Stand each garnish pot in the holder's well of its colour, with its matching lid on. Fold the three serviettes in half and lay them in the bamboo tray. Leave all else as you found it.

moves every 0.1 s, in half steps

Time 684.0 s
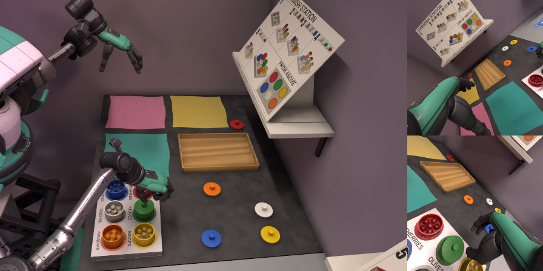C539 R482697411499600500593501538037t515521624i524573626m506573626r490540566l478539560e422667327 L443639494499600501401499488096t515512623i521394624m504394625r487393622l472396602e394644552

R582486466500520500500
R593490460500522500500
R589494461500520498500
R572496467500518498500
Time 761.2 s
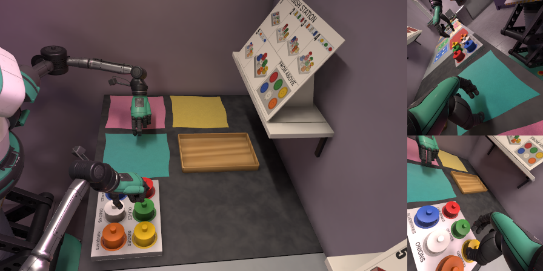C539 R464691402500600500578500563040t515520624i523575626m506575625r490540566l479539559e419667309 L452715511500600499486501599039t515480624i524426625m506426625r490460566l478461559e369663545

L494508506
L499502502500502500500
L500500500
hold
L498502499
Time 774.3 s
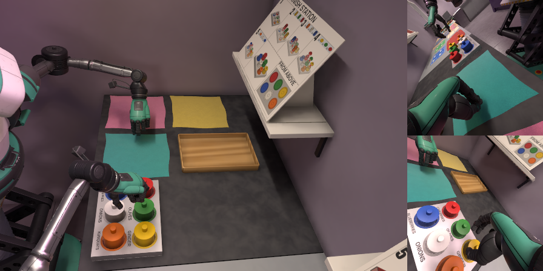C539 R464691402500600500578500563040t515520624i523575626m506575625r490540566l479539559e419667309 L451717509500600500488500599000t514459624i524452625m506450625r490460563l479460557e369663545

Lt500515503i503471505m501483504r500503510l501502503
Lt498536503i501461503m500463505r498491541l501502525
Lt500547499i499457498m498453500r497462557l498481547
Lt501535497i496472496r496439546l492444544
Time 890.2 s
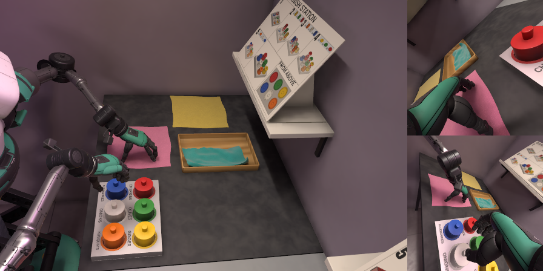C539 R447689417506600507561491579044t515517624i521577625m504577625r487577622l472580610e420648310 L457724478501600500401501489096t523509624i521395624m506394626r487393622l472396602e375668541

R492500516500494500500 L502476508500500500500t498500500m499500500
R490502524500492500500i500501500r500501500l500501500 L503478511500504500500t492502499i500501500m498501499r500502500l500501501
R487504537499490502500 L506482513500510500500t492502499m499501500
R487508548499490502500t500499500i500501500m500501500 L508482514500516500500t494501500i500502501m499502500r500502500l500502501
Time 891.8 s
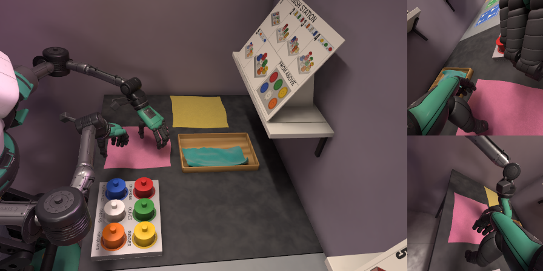C539 R437700466500600502531498595049t515514624i521579625m504579625r487579622l472581610e441649358 L468713493500600500419500559076t515498625i521408625m504405625r487407622l472406607e372663542

R490526562500490500500 L517504522500530500500r500504500l501504501
R490528562500490500500 L518504520500530500500t500496500i500505500m500505500l501504501
R490528562500490500500 L517506522500530500500t500496500i500503500m500505500r500504500l500504501
R490530562500490500500 L517508522500530500500t500496500i500503500m500501500r500505500l500505501
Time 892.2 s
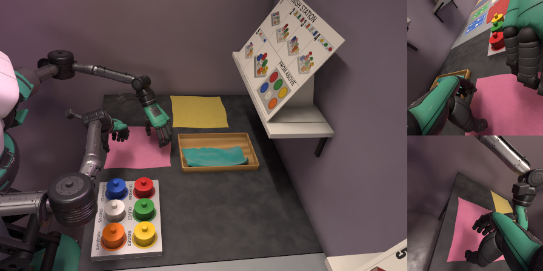C539 R435706479500600501524500597049t515514624i521579625m504579625r487579622l472581610e441653371 L472714497500600499434501575067t515494625i521413625m504412625r487412622l473410609e377665541

R492532563500490500500 L519508523500530500500t500489500i500506500m500503500
R493534561501490498500e487544560 L519508523500528500500t500497500i500505500m500504500r500503500l500505500
R491534560501490498500e483548558 L520512524500528500500t500497500i500504500m500505500r500504500e537504485
R491534556500490500500 L519514523501528498500t500498500i500503500m500505500r500504500l500503500
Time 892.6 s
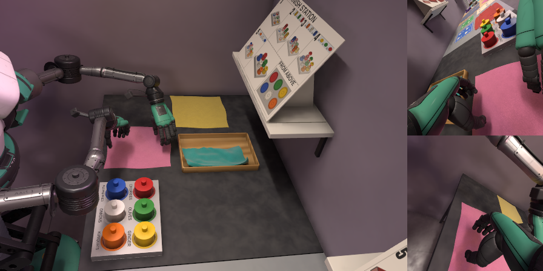C539 R433713492500600500517500599049t515514624i521579625m504579625r487579622l472581610e438660384 L476717502500600499451501587056t515488625i521419625m504416625r487417622l473417609e384667538

R495526546 L517510518501524498500t500499500i500501500m499500500
R496518533501496498500 L510508511500516500500t500492499i500505500m500501500r500502500
R497508517 L504504505500508500500t500499500i500501500
Lt500492499i500505500m500504500
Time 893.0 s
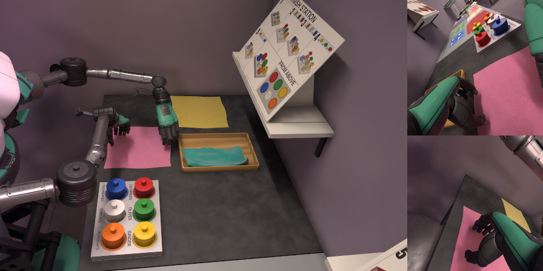C539 R433718500500600500513500599049t515514624i521579625m504579625r487579622l472581610e435663392 L478718505500600499463501593048t515483624i521422625m504418625r487420622l473418609e389668535

Lt500503500i500498500m500503500
hold
hold
Li500499500
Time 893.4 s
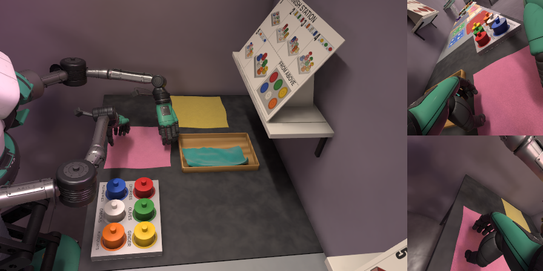C539 R433718500500600500513500599049t515514624i521579625m504579625r487579622l472581610e435663392 L478718505500600499463501593049t515485624i521421625m504421625r487420622l473418609e389668535

R499504497 L499502497
R499512490 L500510493502500501500
R499518486 L499516490
R500518488e503520488 L501518491
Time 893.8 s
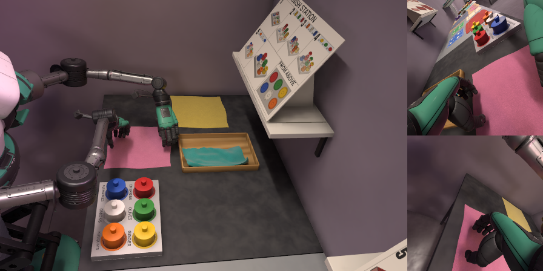C539 R433720498500600500513500599049t515514624i521579625m504579625r487579622l472581610e435664390 L478720504500600499463500593050t515486624i521421625m504421625r487420622l473418609e389669535

R500516493e500526493 L500516496
R499518497e496526495 L499516497
R500516500e497520498 L500516500
R500516500 L500516500
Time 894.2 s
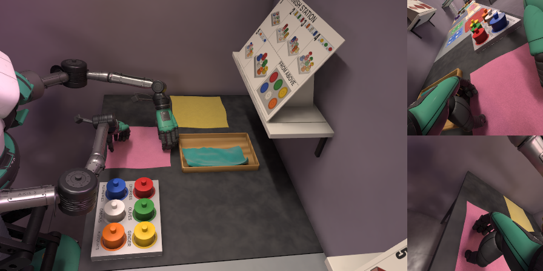C539 R433723497500600500513500599049t515514624i521579625m504579625r487579622l472581610e435669389 L478724503500600500463500593050t515486624i521421625m504421625r487420622l473418609e390670534

R500512500 L500512500
Lm500499500
L499508502
Rt501500500i500501500
Rt501500501
Rt501504500i500498500m500499500r500496500l500496500 Lt500497500i500501500m500500501r500505500l500504500
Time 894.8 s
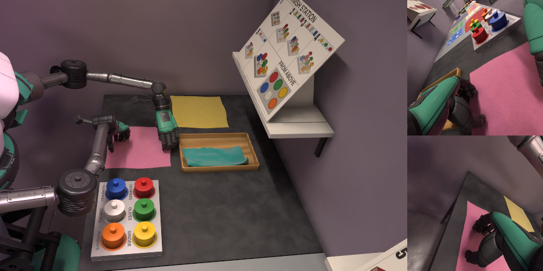C539 R433724497500600500513500599050t514514624i521579625m504579625r487579622l472581610e435670389 L478724503501600499463501593050t515486624i521421625m504421625r487420622l473418609e390670534

R500510500t501511499i500495499m500497499r500494500l500494500 Lt500489499i500505500m500502500r500506500l500506500
Rt502518497i500491499m500495499 Lt501482497i500509499m500504499
Rt502520497i500491499 Lt501482497i500510499m500505499r500503500l500504500
Rt502522496i500491499m500495500r500498500l500498500 Lt501486497i500512498m500506499r500504500l500504500
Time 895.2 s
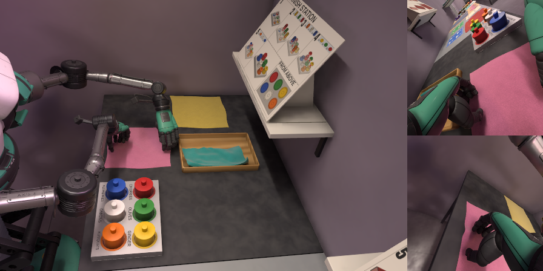C539 R433724497500600499513501599036t515522623i521573625m504575624r487574622l472576610e435669389 L479724502501600499463501593031t516470622i521424625m504425624r487426622l473424609e390670534

R501510503i500492499m500495500r500496500l500496500 Lt499511502i500501500m500500501r500498500l500498500
Rt500503500i500494500r500495500l500494500 Lt499515503i500500501
Rt500497501i500496500m500497500r500495500 L497508505t499512503i500502501m500499501r500499500l500498500
Rt499494502i500498500m500499500r500498500l500499500
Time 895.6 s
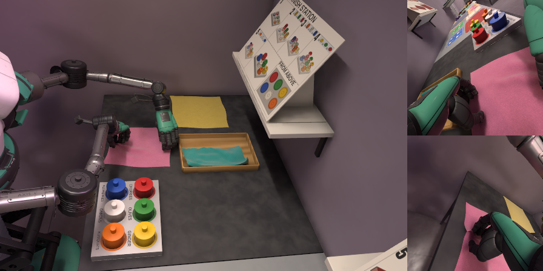C539 R433724498500600501513499599019t516535621i521569625m504570624r487569622l472570610e435670389 L478724503501600499463502593040t515479624i521424626m504425625r487425622l473423609e390670535

Rt499490503i500502501m500502501r500503500l500503500 L499510502t500497500i500502500r500505500l500504500
Rt499488503i500504501m500503501r500506500l500506500 Lt501491499i500504499m500502500r500505500l500505500
Rt499488502i500504501m500503501
Rt500487502i500505501 Lt500494499
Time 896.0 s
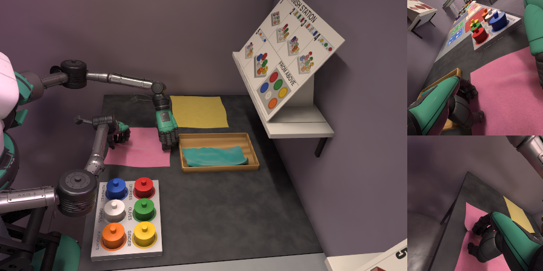C539 R433724498500600501513499599026t515530623i521570625m504572625r487573622l472575610e435670389 L478724503501600499463501593037t515477624i521424625m504427625r487430622l472428609e390670534

Rt500486502m500502501 Lt500496500i500503500l500501500
Rt500485502i501506501m500503501 Lt500498500i500502500
Rt500484501i501506500 Lr500501500l500501500
Rt500484501i501506500m501503500 Ll500502500
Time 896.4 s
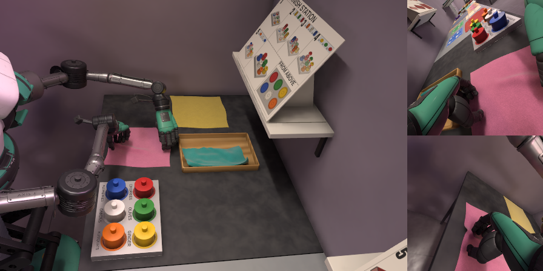C539 R432724498500600501513499599033t515525624i521573625m504573625r487574622l472576610e435670389 L478724503501600499463501593033t515475624i521426625m504428625r488431622l472429609e390670534

Rt500487501i500502500m501500500r500498500l500498500 Lr500501500
Rt500499501i500498500r500494500l500496500 Lt500501500i500502500l500500499
R500512496t501509499i499493499m500497499l500494500 Lt500502500i500503500m500501500r500498500l500497500
Rt501517496i499489498m500495499 Lr500496500l500496500
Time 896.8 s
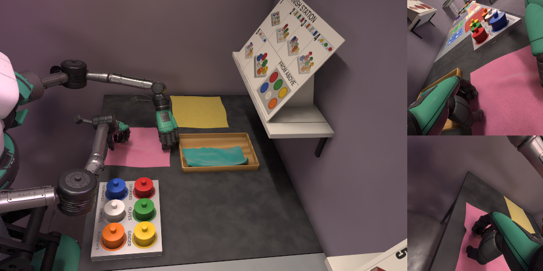C539 R432724498500600500513500599034t515524624i521573625m505573625r487569622l472572610e435670389 L478724503501600499463501593034t515476624i521426625m504428625r488432622l472429609e390670534

Rt502520495i499488498m500494499 Lt500500501i500502500m500502500r500499500l500499500
Rr500499500 L500512504t500497500m500501500r500502500l500503500
Ri500493499m500496500r500497500l501498500 Lt501489497i500505499m500502499
R501510498t498484505i501505502m499502502r500502500l501502500 Lt502481495i500511498m500505499r500503500l500503500
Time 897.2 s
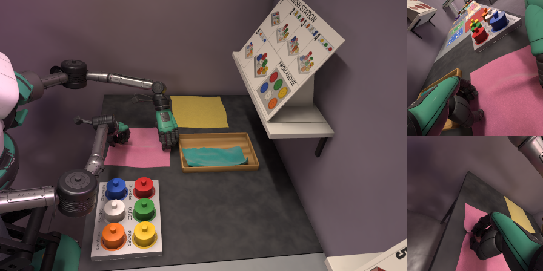C539 R432724498500600501513499599007t517543619i520564624m504567624r487567622l472569610e435670389 L478724503501600499463501593031t515474624i521426625m504430625r488431622l472430609e390670534

Rt498483506m499501502r500501500l500501500 Lt502481495i500512498
Rt499486504i501504502 Li500512498m500504499
R503512499t499492502i501503501 Lt498514504i500498501m500499501r500499500l500499500
Rt499491502 Li500504501
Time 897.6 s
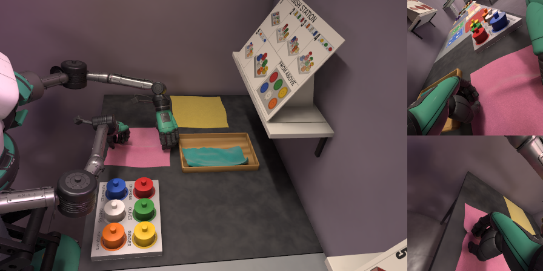C539 R432724498500600501513499599019t516532623i521566625m504567625r487568622l472570610e435670389 L479724502501600499463502593012t517458620i521429625m504434624r488433622l472431609e390671534

Rt499490502i501503501m500501501
Rt499490502 Li500507500
Rt499489502i500504501m500502501
Rt499488502 Li500507499
Rt499487502 Li500508499
Rt499492501i500502500m500501500r500497500l500497500
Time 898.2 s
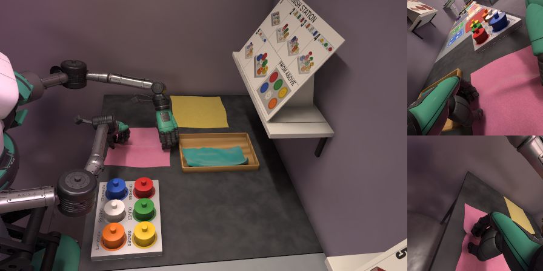C539 R432724498500600501513499599020t515531624i521566625m504566625r487568622l472570610e435670389 L479724502501600498463502593027t515473624i521429626m504433625r488432622l472430609e390670534

Rt500501500i500498500m500499500r500493500l500493500 L497508505502500501500i500509498
Rt501507498i500495499m500497499 L497502505500500500500i500509498
R502514497t501514496i500491498m500495499 L499496506i500509498
Rt502518494i499489497m500495498 L500490504t501505500i500498500m500497500r500498500l500497500
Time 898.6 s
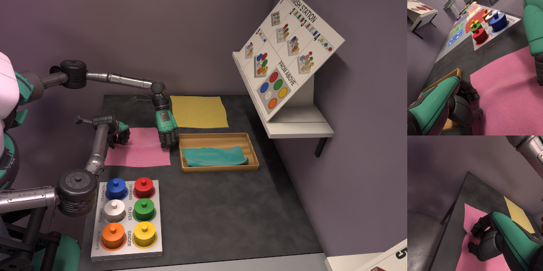C539 R432724498500600501513499599013t516536622i521565625m504564625r487561622l472563610e435670389 L478724503501600498463502593022t514473624i521438624m504433625r488432622l472430609e389670535

Rm500496499r500499500l500499500 L502488501i500493501r500497500
Ri499490497m500497499r500498500l500498500 L501490498i500492501
Rt500503500 Lt500501500
Ri500490497m500498500r500498500l501498500 L500498500
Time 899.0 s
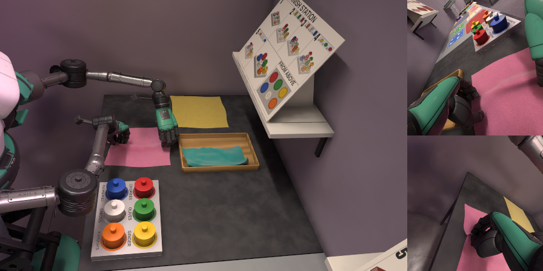C539 R432724498500600501513499599000t517548618i520563624m504560623r487560622l472562610e435670389 L478722503501600498463502593032t515477624i521431625m504430625r487429622l472427609e389670535

Rt500502500i500489498 Lt500502500i500496500m500497500r500498500l501497500
Rt500503499m500497499r500498500l500498500 Lt500504500i500495500m500496500r500496500l501496500
R501514494i500488497 Li500496500
Rt500504498m500497499r500498500l500498500 Ll500498500
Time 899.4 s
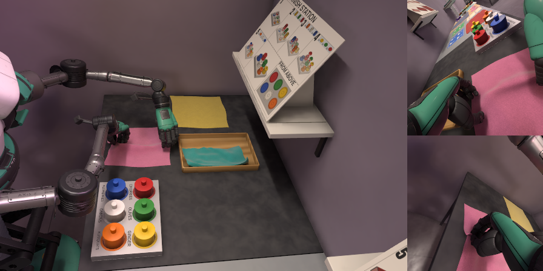C539 R432724498500600502513498599000t517548619i521562625m504559623r487558622l472560610e435670389 L478722503501600498463502593039t515480624i521426625m504426625r487426622l473424609e389670535

Rt500505498i499488496 Lt500503500i500498500m500498500r500498500l500498500
Lt500506500i500494500m500494500r500494500l500494500
Rm501497499r500499500l500499500
Ri500488496
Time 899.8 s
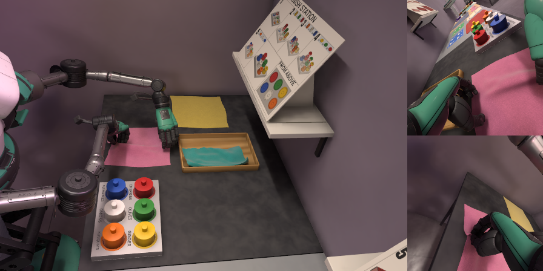C539 R432724498500600502513498599000t517549619i520562625m504558624r487556622l472558610e435670389 L478722503501600498463502593049t515485624i521421625m504421625r487421622l473419609e389670535

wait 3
Rr500499500
hold
hold
R501512494
R501508494
R501506494
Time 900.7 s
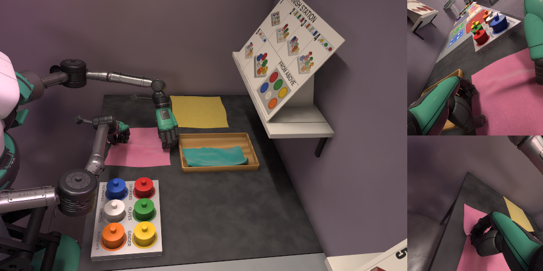C539 R432724498500600501513499599000t518549619i521561625m504558624r487555622l472558610e435670389 L478722503501600498463502593051t515486624i521420625m504420625r487419622l473418609e389670535

R500504496
R500502496
R500498496
R499494497m500496499
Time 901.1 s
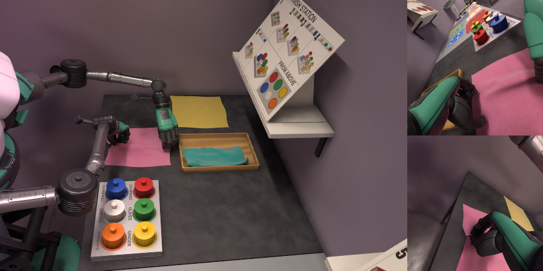C539 R433724498500600500513500599000t518548619i521560625m504558624r487555622l472558610e435669389 L478722503501600498463502593051t515486624i521420625m504420625r487419622l473418609e389670535

R500490500i499489497
R500486500l500499500
R500484500t500506498i499489497
R498482499t500507497i500488496r500499500
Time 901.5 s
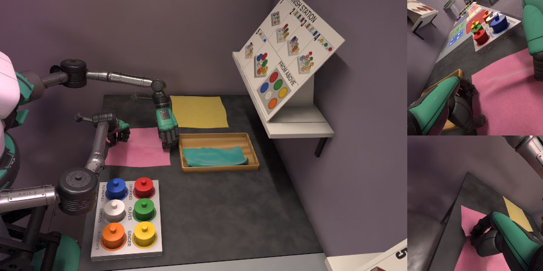C539 R433721498500600500513500599000t517547620i520559625m504557624r487555622l472557610e435668389 L478722503501600498463502593051t515486624i521420625m504420625r487419622l473418609e389670535

R500482500t500508497m500496499l500499500
R500488500 L498504499
Rr500499500 L500508500
Rt500509497i499488496l500499500 L500512500
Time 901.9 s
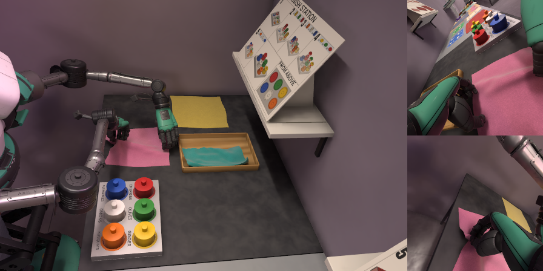C539 R433719498500600500513500599000t518547620i522559625m504556624r487554622l472556610e435667389 L478723503501600498463502593051t515486624i521420625m504420625r487419622l473418609e389670535

L500512500
Rm500496498 L500510500
Ri499487495r500499500l500499500 L500508500
Rt500509496m500495498
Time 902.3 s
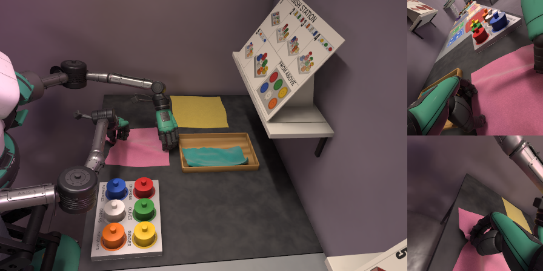C539 R432719498500600500513500599000t518548621i521560626m504556624r487553622l472555610e435667389 L479724503501600498463502593052t515487624i521420625m504420625r487419622l473418609e389671535

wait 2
Ri499486495
Lt500499500r500502500l500502500
Rr500499500 Lt500494500i500503500m500501500r500506500l500506500
L497510501t501488500i500505500m500503500
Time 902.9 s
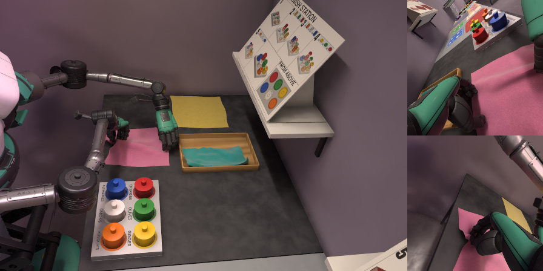C539 R432719498500600500513500599000t518548621i521559626m504556625r487552622l472554610e435667389 L479724503501600499463502593051t515486624i521420625m504420625r487423622l473422609e389671535

Rt500510496l500499500 Lt501484498i500508499m500504499
L498510499t501481497i500509499m500504499r500502500
Lt502479496i500509499m500505499r500503500l500502500
Lt502482497i500507499m500505500r500504500l500503500
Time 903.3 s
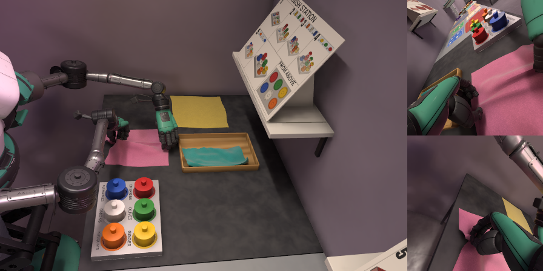C539 R432719498500600500513500599000t518548621i522559626m504556625r487552622l472554610e435667389 L479724503501600498463502593025t516468622i521430624m504426624r487427622l473424609e389671535

Lt501493499m500505500r500505500l500505500
Lt500500501r500505500l500506500
L498508503t499505502i500502500r500505500l500505500
Lt499505502m500502501l500504500
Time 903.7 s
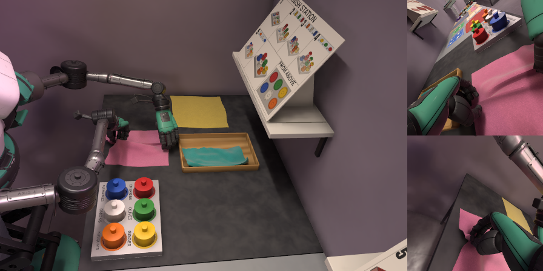C539 R432719498500600500513500599000t518548621i522559626m504556625r487552622l472554610e435667389 L479724502501600498463503593021t516466622i521431624m504430624r487433622l473431609e389671535

Lt499506502i500501501m500500501r500500499l500501500
Lt499509502i500498501m500499501r500496500l500496500
Lt499511502i500497501m500498501r500494500l500494500
L498510503t500511501i500496500r500495500l500494500
Lt500512501m500498500
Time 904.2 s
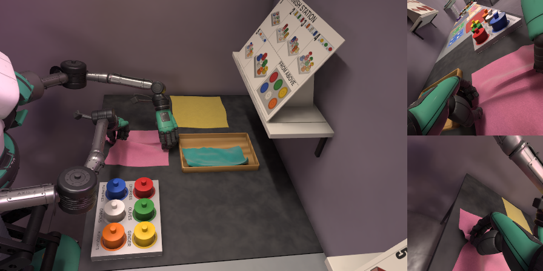C539 R432719498500600500513500599000t518548621i522559626m504556625r487552622l472554610e435667389 L479724503502600498463503593026t515471623i521430625m504429625r487428622l472426609e389671535

Lt500512501i500496500m500497500
Lt500512502i500497501
Lt500507502i500499501m500500501r500502500l500502500
Lt500501501m500501500r500505500l500505500
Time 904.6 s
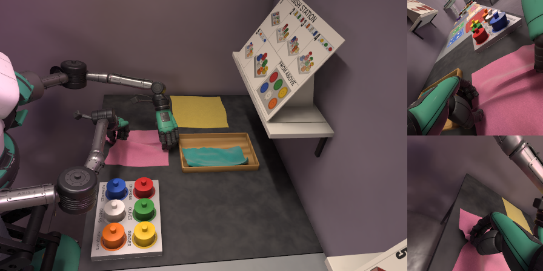C539 R432719498500600500513500599000t518548621i522559626m504556625r487552622l472554610e435667389 L479724503501600498463502593031t515474623i521429625m504427625r487428621l472425609e389671535

Lt500492498i500504499m500504499r500505500l500505500
Lt501485496i500508498m500506498r500504500l500504500
Lt501488497i500507498m500504499
Lt500495499i500506499r500502500l500502500
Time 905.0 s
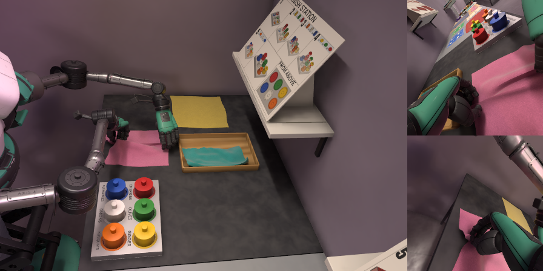C539 R432719498500600500513500599000t518548621i522559626m504556624r487552622l472554610e435667389 L479724502501600498463503593016t516463621i521430624m504433624r487433621l472431609e389671535

Lt500503502i500504500m500500501r500502500l500502500
Lt499506502i500503500l500502500
Lt499506502i500502500r500502500l500502500
Ll500502500
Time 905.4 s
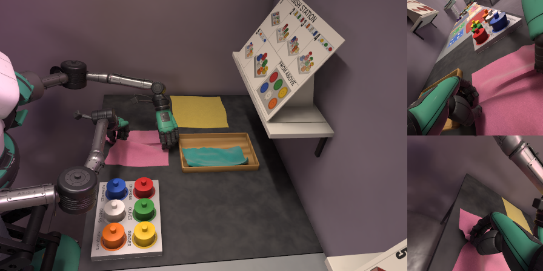C539 R432719498500600500513500599000t518548621i522559626m504555624r487552622l472554610e435667389 L479724502502600497463503593021t515467623i521430625m504432625r487436621l472433609e389671535

Lt500504501i500502500
hold
Lt500504501r500499500l500499500
Li500501501m500502501r500498500l500498500
Li500503500
L497512505i500504500m500502500
Lt500498500i500502499r500503500l500502500
Lt501490498i500506499m500503499r500503500
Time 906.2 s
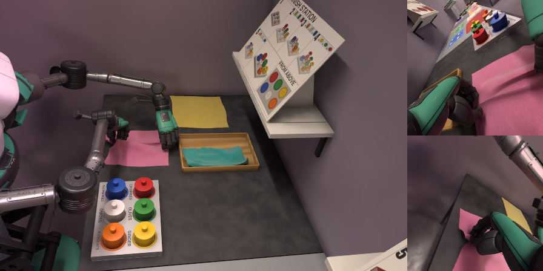C539 R432719498500600500513500599000t518548621i522559626m504555624r487552622l472554610e435667389 L479724502502600497463503593023t515470623i521430625m504433625r487435621l472433609e389671535

Lt501483495i499510497m500505498
Lt502483494i499510497m500506498
Lt501488496i500511498m500505499r500501500l501502500
hold
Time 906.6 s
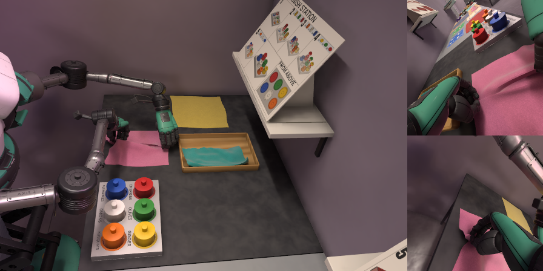C539 R432719497500600500513500599000t518548621i522559626m504555624r487552622l472554610e435667389 L479725502502600497463503593001t517453618i521435624m504439623r488437621l472435609e389671535

Lt500498500m500502500r500502500
Lt500498500i499509498m500503500r500503500l500502500
Lt500498500i499509498l500503500
Lt500497500m500503500r500503500
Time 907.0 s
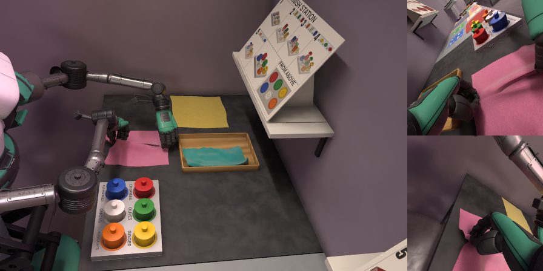C539 R432719498500600500513500599000t518548621i522559626m504555624r487552622l472554610e435667389 L479724502502600497463503593000t517450618i521438624m504442624r488440621l473438609e389671535

Lt500497499i500508498l500503500
Lt500497499i500509498m500503499r500503500
Lt500497499l500503500
Lt500497499i500510497
Lm500502500r500501500
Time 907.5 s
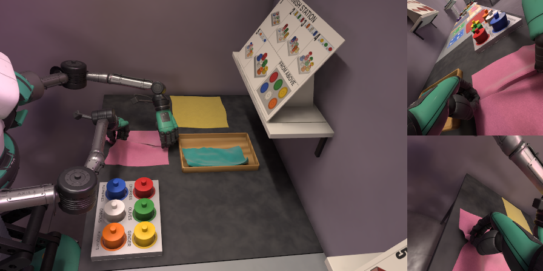C539 R432719498500600500513500599000t518548621i522559626m504555624r487552622l472554610e435667389 L479724502502600497463503593000t517448618i521439625m504445623r488444621l473442609e389671535

Lt500496499r500501500l500501500
hold
Li499510497r500501500l500501500
Lt501496498i499511497m501502499r500502500l500501500
hold
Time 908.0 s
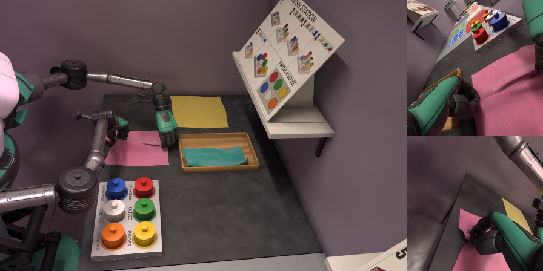C539 R432719498500600500513500599000t518548621i522559626m504555624r487552622l472554610e435667389 L479724502502600497463503593000t516448619i521439625m504446623r488445621l472443609e389671535

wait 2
L497510505
L497508505
L497506505
L496502507t501495498
L497500505l500501500
